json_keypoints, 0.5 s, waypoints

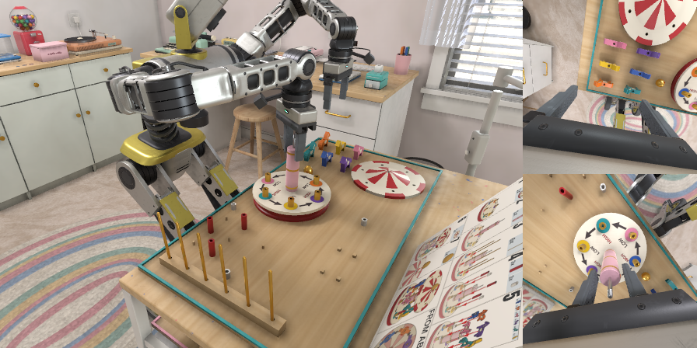R 423 -55 149, 0 0 -100, -85 52 0, 43. L 384 269 185, 0 0 -100, 0 -100 0, 110. Base. Camera 793 -739 527, -49 72 -50, 83 56 0
{"right": {"points": [422.9, -55.2, 268.6, 450.2, -71.7, 148.6, 396.0, -38.6, 148.5]}, "left": {"points": [384.3, 269.5, 305.2, 384.4, 204.5, 185.2, 384.4, 334.5, 185.2]}, "base": [0.0, 0.0, 0.000]}

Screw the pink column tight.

{"right": {"points": [422.7, -55.0, 268.8, 441.7, -66.9, 148.8, 404.1, -43.1, 148.7]}}
